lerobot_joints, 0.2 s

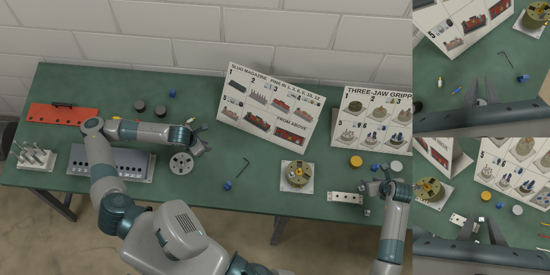R joints 40 57 -26 90 -105 80 -21, 673 -469 145, 37 28 -88, 59 -81 0, 36. L joints 54 49 -65 132 -127 85 45, 533 172 122, 36 -21 -91, -50 -86 0, 19. Torso joints 827. Base. Camera -92 -251 1846, 35 23 -91, 46 -89 -5
{"right_j1.pos": 39.7, "right_j2.pos": 57.5, "right_j3.pos": -26.3, "right_j4.pos": 90.1, "right_j5.pos": -105.3, "right_j6.pos": 80.5, "right_j7.pos": -21.1, "right_grip.pos": 28, "left_j1.pos": 54.2, "left_j2.pos": 48.7, "left_j3.pos": -64.9, "left_j4.pos": 132.1, "left_j5.pos": -127.1, "left_j6.pos": 84.9, "left_j7.pos": 44.7, "left_grip.pos": 15, "t1.pos": 827.2, "forward.pos": 0.0, "left.pos": 0.0, "turn_left.pos": 0.0}

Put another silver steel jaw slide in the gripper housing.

{"right_j1.pos": 41.3, "right_j2.pos": 55.4, "right_j3.pos": -28.3, "right_j4.pos": 86.3, "right_j5.pos": -107.1, "right_j6.pos": 81.0, "right_j7.pos": -23.6, "right_grip.pos": 28, "left_j1.pos": 54.2, "left_j2.pos": 48.7, "left_j3.pos": -65.0, "left_j4.pos": 132.2, "left_j5.pos": -127.2, "left_j6.pos": 85.0, "left_j7.pos": 44.8, "left_grip.pos": 15, "t1.pos": 827.2, "forward.pos": 0.0, "left.pos": 0.0, "turn_left.pos": 0.0}
